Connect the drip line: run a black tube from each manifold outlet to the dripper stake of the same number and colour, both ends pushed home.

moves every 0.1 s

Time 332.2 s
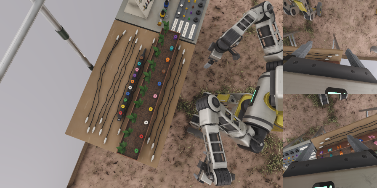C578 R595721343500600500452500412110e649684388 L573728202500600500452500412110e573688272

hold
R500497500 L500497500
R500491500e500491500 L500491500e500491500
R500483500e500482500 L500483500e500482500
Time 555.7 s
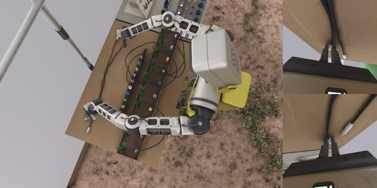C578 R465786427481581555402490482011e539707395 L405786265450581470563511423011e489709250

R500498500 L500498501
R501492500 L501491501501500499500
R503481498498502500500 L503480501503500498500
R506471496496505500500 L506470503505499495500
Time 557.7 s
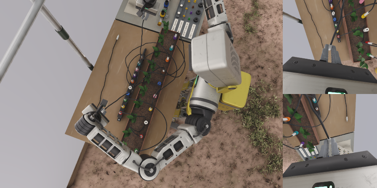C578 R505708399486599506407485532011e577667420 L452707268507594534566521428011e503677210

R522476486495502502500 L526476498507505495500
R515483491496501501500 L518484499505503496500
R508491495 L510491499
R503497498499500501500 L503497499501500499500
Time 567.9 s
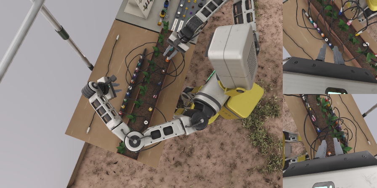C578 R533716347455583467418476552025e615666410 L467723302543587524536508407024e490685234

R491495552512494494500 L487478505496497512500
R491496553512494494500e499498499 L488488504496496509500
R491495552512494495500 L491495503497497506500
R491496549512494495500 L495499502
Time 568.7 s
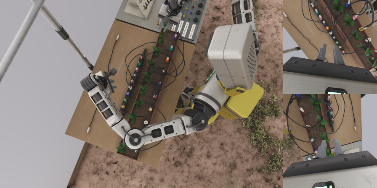C578 R527713385471595488408476532025e613666409 L462716304528594521540508409024e490680237

hold
R500500500501500500500
hold
B500500501
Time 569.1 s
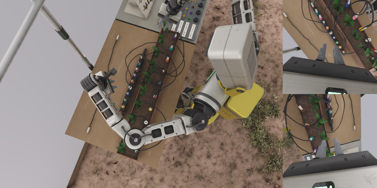C578 R527713386471595489408476531025e613666409 L462716304528594521540508409024e490680237

B503500509
B507500525
L499501499 B512500542
R498501499 B515501554
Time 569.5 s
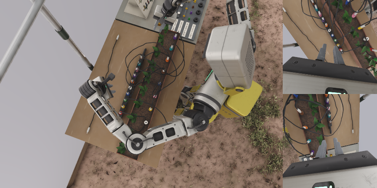C578 R519713382472595487406476524025e602666411 L459716296526594523546508412024e492680231

L499500499 B517501561
R499500499 L500500499 B517501564
L500500499500499500500 B517501561
L500500500 B514501551
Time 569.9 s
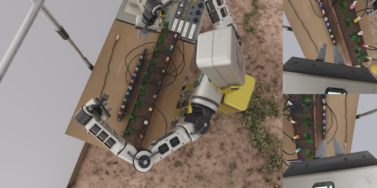C578 R496713368475595482403476506025e573666412 L455716272522594528563508423024e499680214

B510501538
R501500501 B506500522
L501499501500501500500
R501500502 L500500502
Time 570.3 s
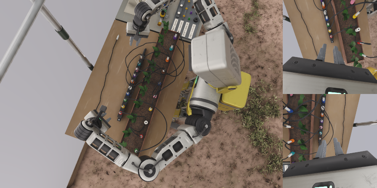C578 R488713361477595480403476498025e561666411 L454716262519594529568509428024e503680208

L500500502
L500500500
hold
hold
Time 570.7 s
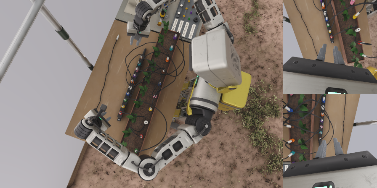C578 R489713362477595480403476499025e562666412 L454716263520594529568508427024e503680209

hold
R496503506501500500500 L494502498499499501500
R490507513503500500500 L486505496497497503500
R483514522506501500500 L476510494494495505500
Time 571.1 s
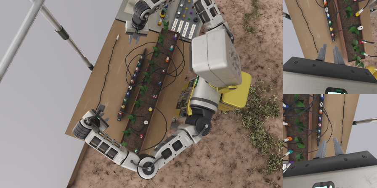C578 R486715366477596483403476498025e561667411 L450718262516595527570508429024e502680210

R477519531508501500500 L467514492492493507500
R474522536509501500500 L461519489490493509500
R473524538510501500500 L459523487488493511500
R473526538511501501500 L459526487487493511500
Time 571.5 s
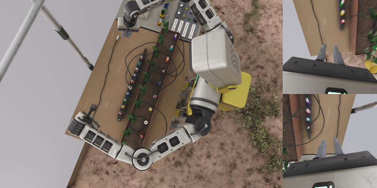C578 R474725382477597497403477496025e555671409 L433727257500599512576508436024e497681217

R473528538512500501500 L460528487487494512500
R474529537513499501500 L463531487487495512500
R476531535513499502500 L466534487486495512500
R479535531514498502500e486514489 L471537488486496513500
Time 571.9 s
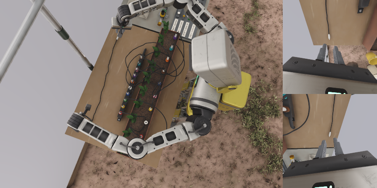C578 R463738398475596516403476491025e548677405 L417741251483598491580508440024e493685226

R482540529516496502500e485516488 L477540489486498513500
R484544526517495502500e486520488 L483544489486500512500
R485546524517495502500 L487546490486501512500
R486546523516494503500 L489546491487501511500
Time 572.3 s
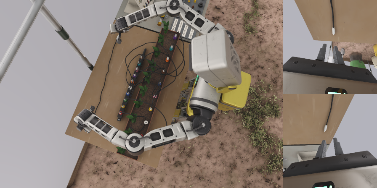C578 R456758409471588537405479478025e541686399 L410760246466589471578510438024e491692230

R488545521515494503500 L491544492489501510500e495518514
R491541517512496502500 L493538494492500507500e497518515
R493535511509497501500e494532488 L495530497495500505500
R496526505 L498522498
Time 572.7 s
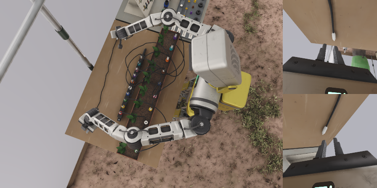C578 R453775416468581549407482469025e537700393 L407776244457582462577511437024e490701236

R499517501 L500513499499500501500
R500508500501500501500 L500506500
R500504500 L500503500
hold
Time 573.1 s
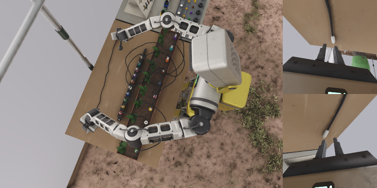C578 R453778416467580550407481469025e536704392 L407779244457581461577511437024e490703237

hold
hold
R500502500499500500518 L501501502500500500507
R501505500499499500500 L502503504
R501509500500498500500 L503506507500501499500
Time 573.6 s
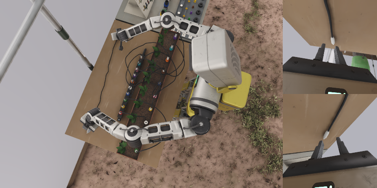C578 R453780416466580549407481468043e537704392 L408780245457581461577511437031e490703238

R501512500500498500500 L504507509
R500513500500498500500 L504509509
R500513500500498500500 L504511508
R501510500500498499500 L503511505500501500500
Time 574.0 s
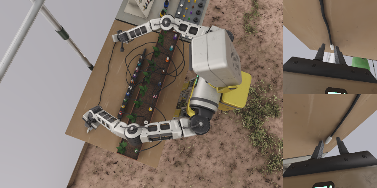C578 R453785416465581548408481465042e537708391 L409784249457582462576510436031e490705240

R500506500 L502510502
L500507501
L499505501
hold
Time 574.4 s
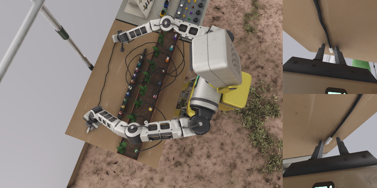C578 R453785416465581548408482464042e537709390 L410786249457582462576510436031e490707241

hold
R500504501499499501460
R500504501499499501460
R499503500500500500475
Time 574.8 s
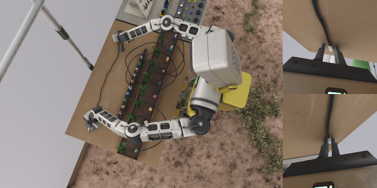C578 R453785416464580547409481464011e537708391 L410786249457582462576510436031e490707241

hold
hold
R500505500499500500500
hold
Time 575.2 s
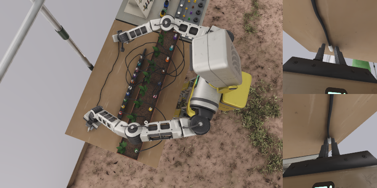C578 R453785416464580548409481464011e537709390 L410786249457582462576510436031e490707241

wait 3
L499502500
L499502499
L498502497
L498502495
L497502494
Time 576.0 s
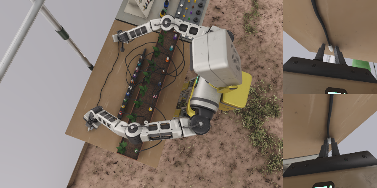C578 R453785416464580548409481464011e537709391 L410786249457582462576510436031e490707241

hold
L498502497
hold
hold
L498502498500500501469
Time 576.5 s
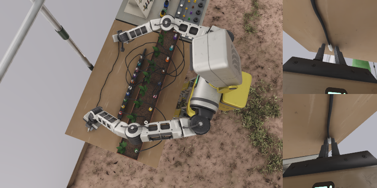C578 R453785416464580548409481464011e537709391 L409786248457582462576510436031e490707241

hold
hold
hold
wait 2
L499501499
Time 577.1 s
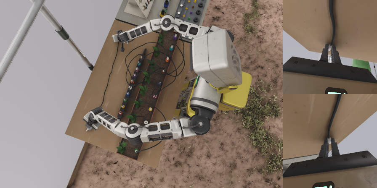C578 R453785416464580548409481464011e537709391 L409786248456582462576511436011e490707240

R501504500 L499500499
R501500500 L499496500
R502493500 L500489501500499499500
R505481499498500500500 L503478502502497498500
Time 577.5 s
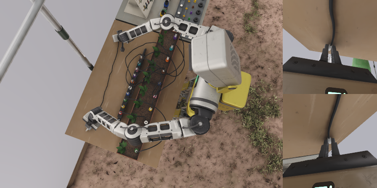C578 R453785416465581547409481464011e537707392 L409784248457582462576510436011e490706239

R510469499496499501500 L506467503505495498500
R516462498494498500500 L510459505508493497500
R520457497492498500500 L513453507511491496500
R523454497491498500500 L515450508512490495500
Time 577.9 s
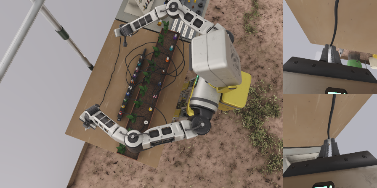C578 R460769415463584540410477464011e545693405 L413767250464588468583514446011e491695231

R524453497491498500500 L515450509513490494500
R525453497491498501500 L516451510513490495500
R525453496491498501500 L519452510513490495500
R525453496490497500500e533478517 L523455512514491497500
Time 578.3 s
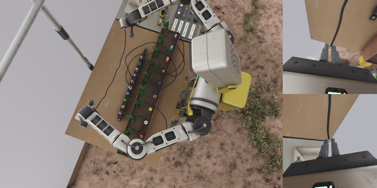C578 R471748414460588527411471464011e560681416 L421745254475595481591516462011e494685224

R526455495489497499500 L527459515514492499500e514482477
R529457493488497498500 L531463517514493500500
R532459491486496497500 L534465518515494501500
R535462489485496496500 L536465519516494502500
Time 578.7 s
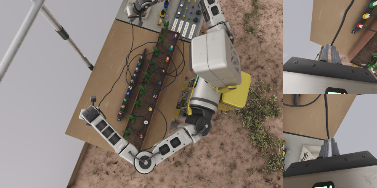C578 R483729411461592508413466466011e575675422 L434728261476597500594524477011e501679212

R537464487483495495500 L537466519516494502500
R538465487482494494500 L536466519515494502500
R538465487482495494500 L535466520515494502500
R536467487483495494500 L534468519515494502500
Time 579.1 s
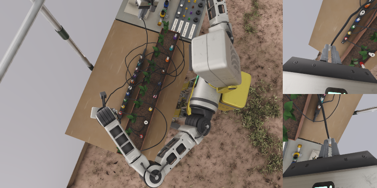C578 R500713405468593482412464468011e587675426 L450712269471594520595531492011e508678202

R533469488485495494500e517497502 L531471517514495501500
R526475491487496495500 L525476514511496501500
R518483494491497497500 L517484510507497501500
R510491496495498498500 L509492506504498500500
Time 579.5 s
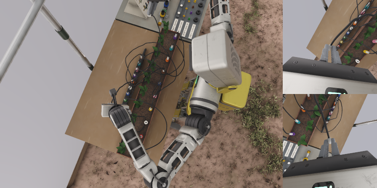C578 R511702401475590463412463470011e593675426 L462702275467588533594534504011e513678198

L503497502
L500499500501500500500
hold
hold
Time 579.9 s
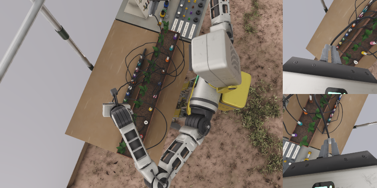C578 R512701400476589462412464470011e593675426 L463701276467588535594533505011e513678198

hold
B499500503
B497500512
B494500526
